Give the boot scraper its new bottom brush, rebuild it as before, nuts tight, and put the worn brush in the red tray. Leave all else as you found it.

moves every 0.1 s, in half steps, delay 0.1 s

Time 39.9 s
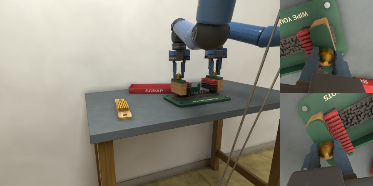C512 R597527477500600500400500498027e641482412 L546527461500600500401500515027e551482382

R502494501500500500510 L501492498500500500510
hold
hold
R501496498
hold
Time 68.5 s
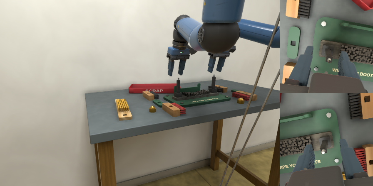C512 R597528480492596527595499532046e649485400 L544528463491596527595500532047e552485367

R495594496509500505500 L507596498509500503500
R498574499507500504500 L501574498506500502500
R500548500 L500546500
R502524501 L500522500
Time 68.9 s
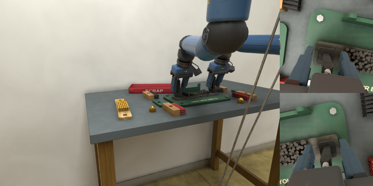C512 R596545479489594532595500531046e651485397 L545545462489594532595501532047e552485363

L500506500
hold
R500498500500500500473 L500498500501500498473
hold
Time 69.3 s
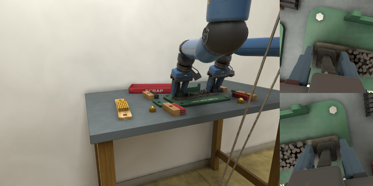C512 R596548479489594533595500531046e651485397 L545548462489594532595500532047e552485364

L500500500
hold
hold
hold
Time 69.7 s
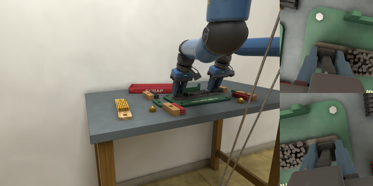C512 R596548479489594532595500531031e651485397 L545548462489594532595500532031e552485363

hold
hold
R500486500 L500484500
R500470500 L500466500
R501446498 L500442500
